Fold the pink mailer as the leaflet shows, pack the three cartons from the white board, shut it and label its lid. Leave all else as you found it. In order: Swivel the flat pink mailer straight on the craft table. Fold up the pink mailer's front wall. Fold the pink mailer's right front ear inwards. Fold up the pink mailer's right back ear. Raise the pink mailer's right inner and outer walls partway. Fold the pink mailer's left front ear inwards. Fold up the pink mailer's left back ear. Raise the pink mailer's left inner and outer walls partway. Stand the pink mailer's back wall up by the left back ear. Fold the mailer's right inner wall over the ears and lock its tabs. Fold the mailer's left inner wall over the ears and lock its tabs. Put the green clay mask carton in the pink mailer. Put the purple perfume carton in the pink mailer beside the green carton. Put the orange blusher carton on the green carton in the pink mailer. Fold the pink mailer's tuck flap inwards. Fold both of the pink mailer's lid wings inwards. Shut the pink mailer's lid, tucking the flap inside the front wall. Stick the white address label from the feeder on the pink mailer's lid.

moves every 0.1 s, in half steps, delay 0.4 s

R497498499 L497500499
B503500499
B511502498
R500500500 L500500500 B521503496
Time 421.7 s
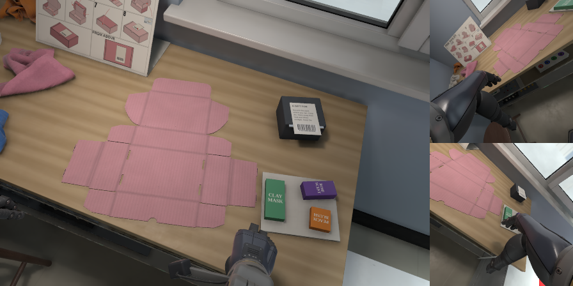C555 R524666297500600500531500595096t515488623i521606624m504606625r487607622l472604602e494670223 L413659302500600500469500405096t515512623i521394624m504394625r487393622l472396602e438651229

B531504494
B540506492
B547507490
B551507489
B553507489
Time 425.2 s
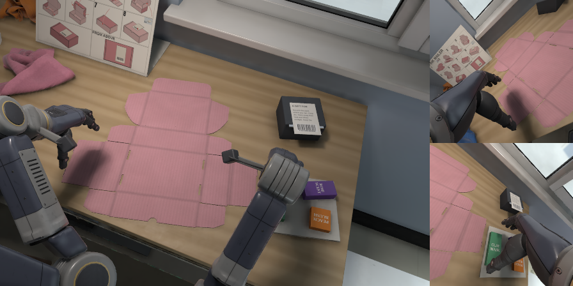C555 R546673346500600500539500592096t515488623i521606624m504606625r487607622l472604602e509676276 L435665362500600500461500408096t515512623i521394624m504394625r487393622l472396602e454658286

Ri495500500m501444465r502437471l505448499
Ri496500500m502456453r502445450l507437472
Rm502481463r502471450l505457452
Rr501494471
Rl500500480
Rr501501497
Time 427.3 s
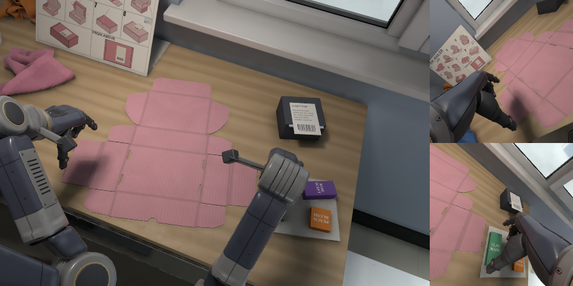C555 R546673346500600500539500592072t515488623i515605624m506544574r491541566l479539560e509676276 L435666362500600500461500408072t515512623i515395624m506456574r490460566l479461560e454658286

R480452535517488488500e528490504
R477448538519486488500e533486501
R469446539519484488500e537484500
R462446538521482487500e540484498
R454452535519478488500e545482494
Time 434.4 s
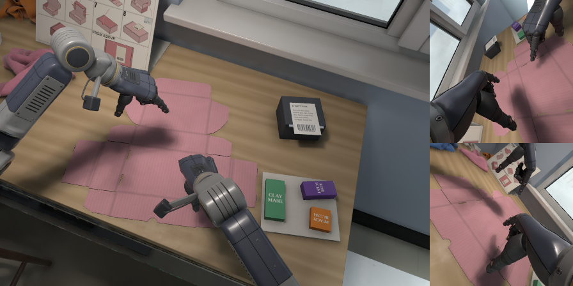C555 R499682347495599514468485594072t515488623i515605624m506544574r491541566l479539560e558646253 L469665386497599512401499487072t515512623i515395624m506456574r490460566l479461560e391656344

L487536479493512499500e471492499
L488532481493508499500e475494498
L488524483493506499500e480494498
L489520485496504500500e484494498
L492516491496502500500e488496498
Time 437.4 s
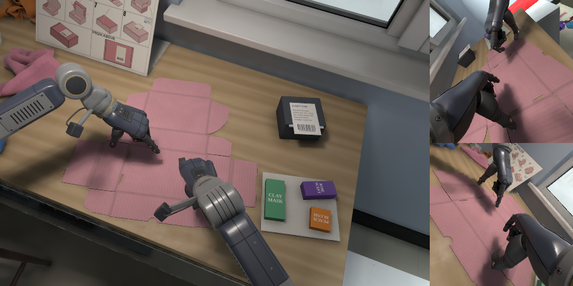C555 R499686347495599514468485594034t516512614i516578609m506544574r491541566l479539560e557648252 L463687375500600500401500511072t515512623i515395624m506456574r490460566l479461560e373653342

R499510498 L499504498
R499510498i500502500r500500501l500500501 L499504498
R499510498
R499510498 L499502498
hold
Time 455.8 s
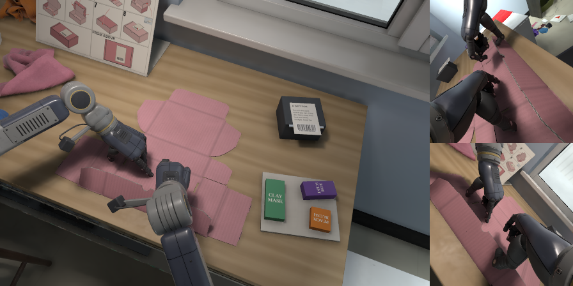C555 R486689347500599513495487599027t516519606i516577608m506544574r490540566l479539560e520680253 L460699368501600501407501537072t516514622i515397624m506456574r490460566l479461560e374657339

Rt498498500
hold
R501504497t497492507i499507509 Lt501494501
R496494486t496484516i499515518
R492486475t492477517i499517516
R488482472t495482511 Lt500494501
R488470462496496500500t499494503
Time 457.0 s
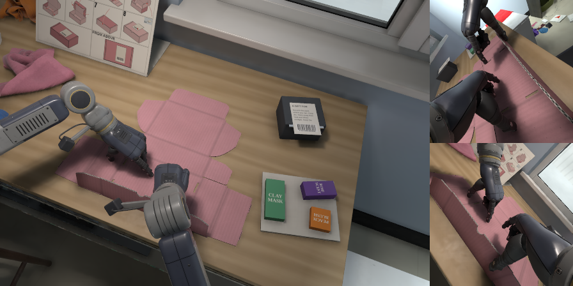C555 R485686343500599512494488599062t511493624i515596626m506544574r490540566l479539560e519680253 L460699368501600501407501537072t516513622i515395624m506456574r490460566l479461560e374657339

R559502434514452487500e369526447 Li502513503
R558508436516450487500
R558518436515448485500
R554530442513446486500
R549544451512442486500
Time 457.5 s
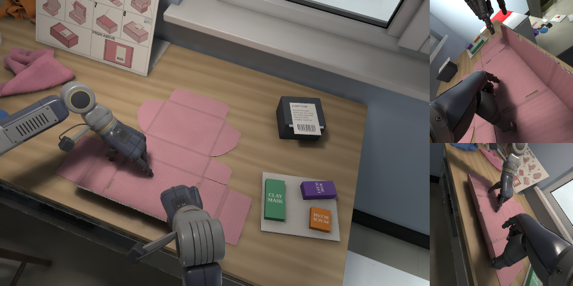C555 R495678322507599511459493591058t514497624i515596626m506544574r490540566l479539560e508684241 L460699368501600501407501537072t515513622i515396624m506456574r490460566l479461560e373658339

R538558473505448487500
R525570502495460489500
R512558517490474491500
R505526511
hold
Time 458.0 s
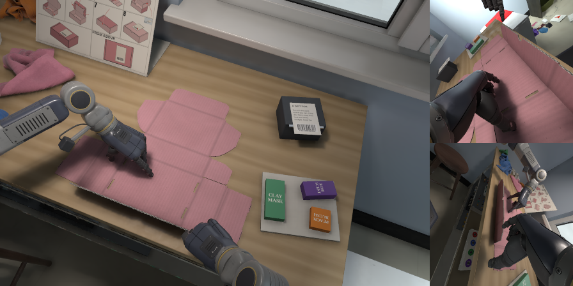C555 R510685307509595529420490559058t515497624i515596626m506544574r490540566l479539560e486685241 L460699368501600501407500537072t515513622i515396624m506456574r490460566l479461560e374657339

hold
hold
hold
R500502500
hold
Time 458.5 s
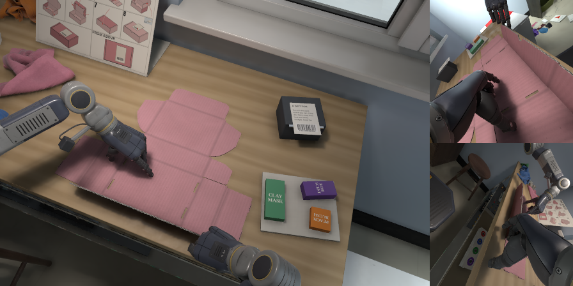C555 R514696308509596527409497541058t515497624i515596626m506544574r490540566l479539560e493685239 L460699368501600501407501537072t515513622i515396624m506456574r490460566l479461560e374657339

hold
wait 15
R516494523506498498500
R530488546511496495500
R526486550
R512486549
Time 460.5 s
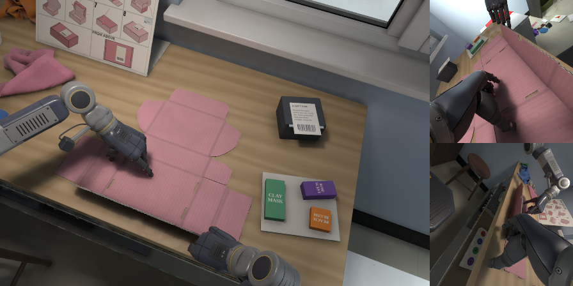C555 R514696308509596527409497541058t515497624i515596626m506544574r490540566l479539560e492685239 L460699368501600501407501537071t515513622i515396624m506456574r490460566l479461560e374657339

R500486552492500508500
R490486554482500514500i499500499
R481488554478498516500i499501499
R471490549478498516500
R461494541478498516500e545472550
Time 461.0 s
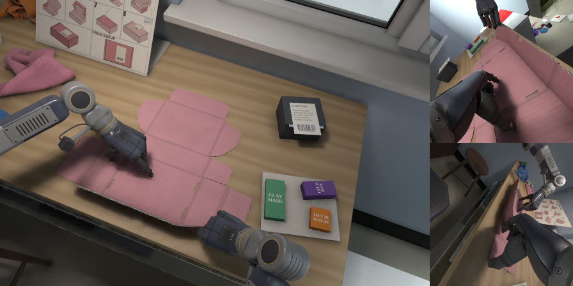C555 R519693319510594531408497539058t515497624i516596626m506544574r490540566l479539560e511683238 L460699368501600501407501537071t515513622i515396624m506456574r490460566l479461560e374657339

R455498532478498516500
R454502520485500511500i499502500
R456504508493500505500
R458506498i500502500
R464506496
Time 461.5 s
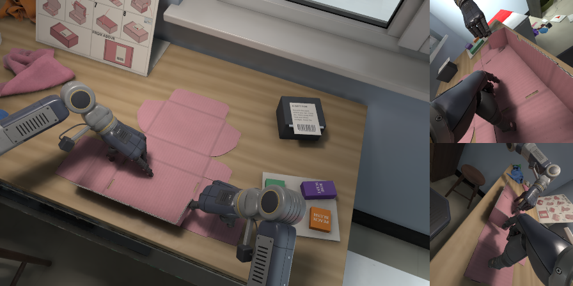C555 R512690331496599512408492539057t515497624i515595625m506544574r490540566l479539560e531674251 L460699368501600500407501537071t515513622i515396624m506456574r490460566l479461560e373657339

R471506493
R476506490
R483506490
R485504491i501502499
R491502495
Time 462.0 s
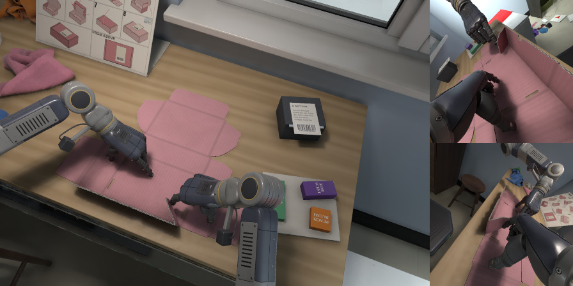C555 R501691333491599504409490539058t515497624i514596625m506544574r490540566l479539560e530674255 L460699368501600501407501537071t515513622i515396624m506456574r490460566l479461560e373657339

Li502513503
Ri501501500
hold
hold
Ri500500501
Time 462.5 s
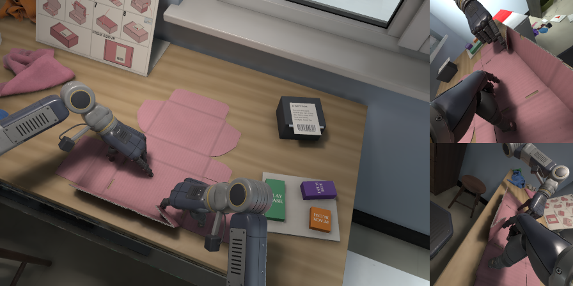C555 R496693331491599504409490539058t515497624i515597625m506544574r490540566l479539560e527676253 L460699368501600501407501537071t515513622i515396624m506456574r490460566l479461560e373657339

Ri500499501
hold
Ri500499500
Ri500499500
hold
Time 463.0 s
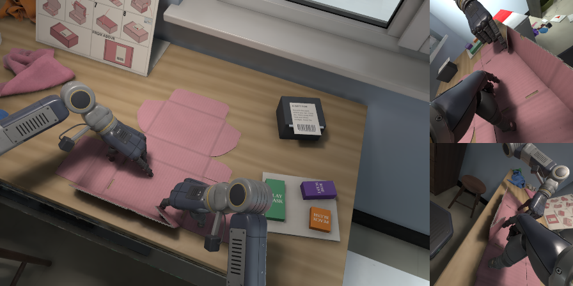C555 R496693331491599504409490539058t515497624i515598625m506544574r490540566l479539560e527676253 L460699368501600501407501537071t515513622i515396624m506456574r490460566l479461560e373657339

R502496506t500505500i500496500
R517482525t501509497i500489493
R530472546t500512490i500489492
R543482556t500512484i500488484
R550496557t500510485i500495490
R553506558502500504500t500504491i500497492
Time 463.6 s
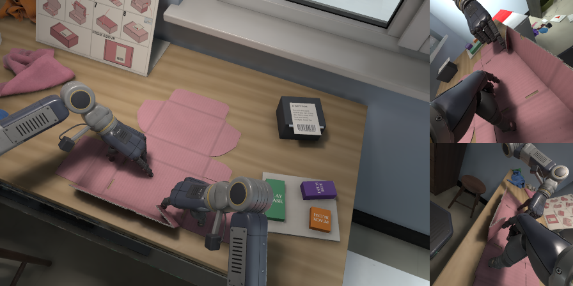C555 R497692332491599504409490539054t515500624i515594626m506544574r490540566l479539560e528676254 L460699368501600501407501537071t515513622i515396624m506456574r490460566l479461560e373657339

R553512558502500506500t500501498i500501500e525466537
R553518558503500507500t500505499i501495499m500500498r500500498l500500499
R550522557506500508500t500501500i500499499m500500499r499500500l499500500
R548526558506500508500t501505499i501495498m500500499r500500499l500500499
R544528553505502507500t501508498i501492496m500500497r500500497l500500497
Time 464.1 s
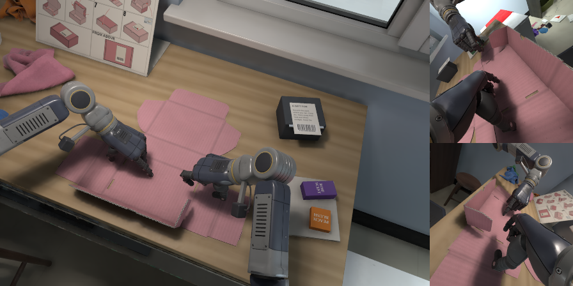C555 R509689348489599504409488539031t516515607i515580610m506544574r490540566l479539560e536667266 L460699368501600501407501537071t515513622i515396624m506456574r490460566l479461560e373657339

R526534530502502506500t500499499i500500498m500500501r500500501l501500500
R506538508501500502500t500496500i500503499r500500501
R497532499l500500502
R496522500
R493510503
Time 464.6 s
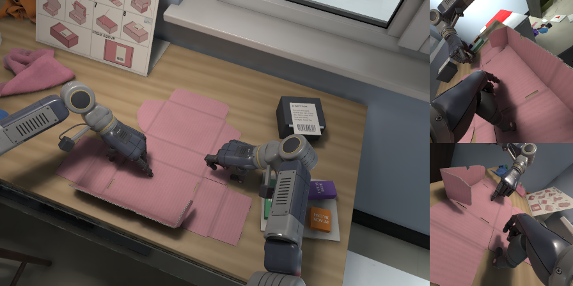C555 R522696363481598508410479539021t516522606i517572607m506544572r490540564l479539558e539658278 L460699368501600500407501537071t515513622i515396624m506456574r490460566l479461560e373657339

R491508504
R484508504
R483504505
R484494504
R484480504
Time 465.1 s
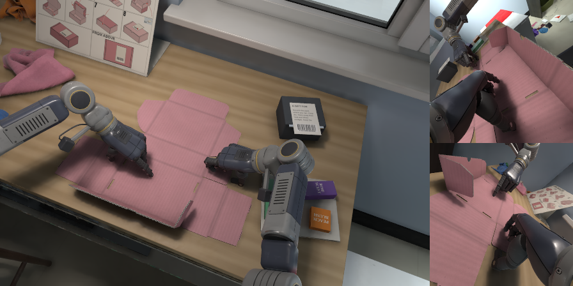C555 R522701364481598508410479538029t516516607i516577607m506544574r490540566l478539559e538658280 L460699368501600501407501537071t515513622i515396624m506456574r490460566l479461560e373658339

R480464504499500498500
R475456506497500493500t499504498e509486505
R467458510496500491500t499505498
R460462513494500492500t499506497
R449470517495498493500t499506498
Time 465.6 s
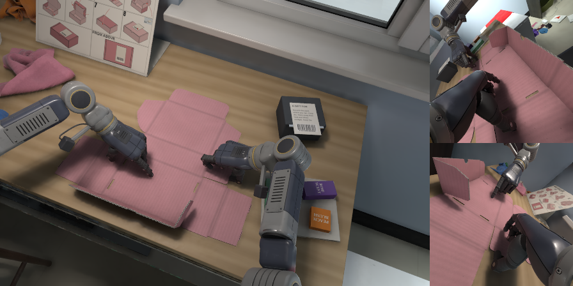C555 R520699365482598508410480539033t516513608i516577607m506544574r490540566l478539560e537659280 L460699368501600500407501537071t515513622i516397624m506456574r490460566l479461560e373658339

R447480518496498495500
R462496512t499504498 Lt501494502
hold
Rt500499500
hold
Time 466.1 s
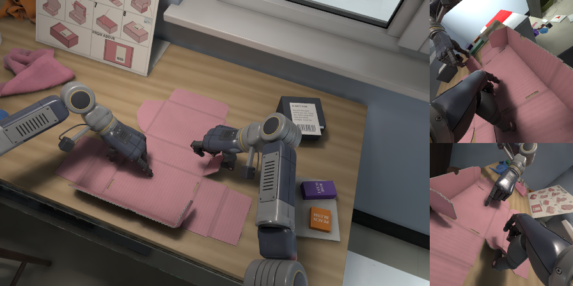C555 R512687367490599505409489539028t516517606i516577607m506544574r490540566l478539560e538654283 L460699368501600501407501537071t515513622i515397624m506456574r490460566l479461560e373658339

Rt500496501 Lt501494501
R483508505t500496502
R462506512t500495502
R447510518
R443520520t500496501
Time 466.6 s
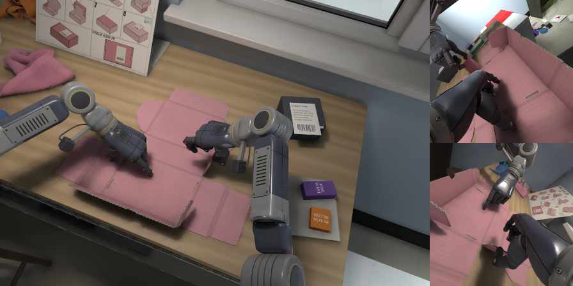C555 R509686368491599504409490539025t516521605i516577607m506544574r490540566l478539560e537653285 L460699368501600501407501537071t515513622i515397624m506456574r490460566l479461560e373658339

R449528517t500496501
R458532514t500495501 Lt501495501
R468532511 Lt501495501
R472528510e489504505 Lt501495501i502512503
R477526508
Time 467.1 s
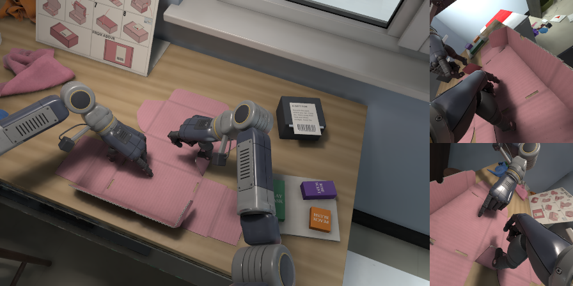C555 R498686373491600504408490539027t516519606i516577607m506544574r490540566l478539560e534653289 L460699368501600501407501537070t515512622i515397624m506456574r490460566l479461560e374657339

R484524504
R498502501t501501499
R513472495
R527454491t501502499
R537452484
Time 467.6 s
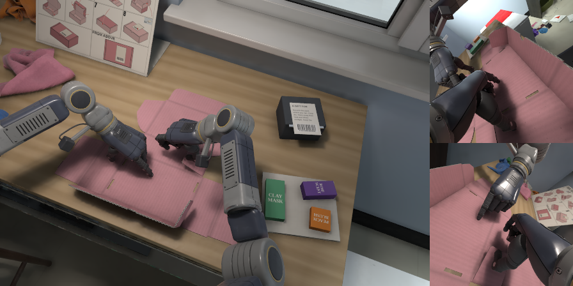C555 R490694376491599504409490539032t516514607i516577607m506544574r490540566l478539560e529655291 L460699368501600501407501537071t516512622i516397624m506456574r490460566l479461560e373658339

R555454472t500501500
R576460455500500500500
R588476426t499500500e545512437
R588492395e542528410
R581510372500496500500e527544395
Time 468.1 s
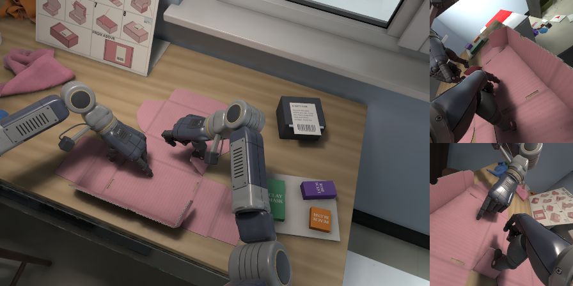C555 R497685373490599504409490539029t517516607i516577607m506544574r490540566l478539560e532654290 L460699368501600501407501537071t516512622i516397624m506456574r490460566l479461560e373657339

R571530361498492501500e507552388
R559548377499494503500e488550401
R549562410501496508500e477542421
R531568445504498514500
R512566477504500516500
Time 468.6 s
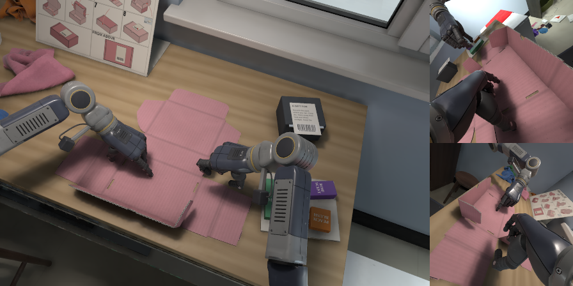C555 R520683346490599505408489538029t516517607i516577607m506544574r490540566l478539560e542660270 L460699368501600501407501537071t516512622i515397624m506456574r490460566l479461560e373657339

R501548493503500512500
R499522498
Li501512503
hold
hold
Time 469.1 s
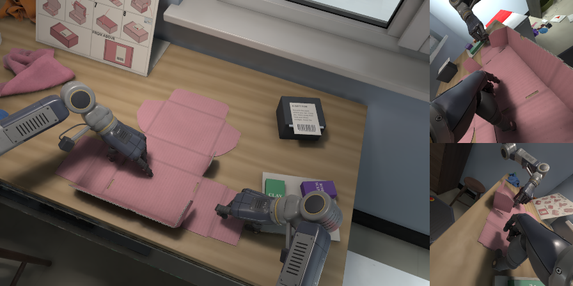C555 R528699329480598508409478536029t516517607i516577607m506544574r490540566l478539560e536671251 L460699368501600500407501537071t515512622i515397624m506456574r490460566l479461560e373658339

hold
hold
R499500503
Lt502495501
R498498501
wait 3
